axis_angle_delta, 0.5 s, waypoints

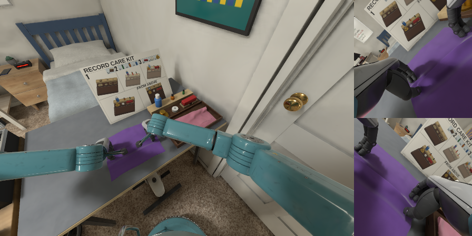R 513 132 15, 1 1 -100, 85 52 2, 30, tips 15 24 124, 21 69 125, 4 69 125. L 414 293 14, 1 1 -100, -86 -51 -2, 21, tips 15 -31 123, 21 -66 124, 4 -69 125. Base. Head 0 49. Camera 154 0 559, 66 0 -75, 0 -100 0

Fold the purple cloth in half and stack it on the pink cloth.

right position: -0.1 -0.1 -0.4; rotation: -0.75 0.33 -0.57 0.1; gripper: 0.5; thumb: 0.1 1.0 -0.2; index: 0.0 -0.8 -0.2; middle: 0.1 -0.4 -0.1
left position: -0.1 0.0 -0.3; rotation: -0.54 0.84 -0.02 0.4; gripper: 1.0; thumb: 0.0 -0.7 -0.1; index: 0.0 0.4 0.0; middle: 0.0 0.6 0.0
base: 0.0 0.0 0.0
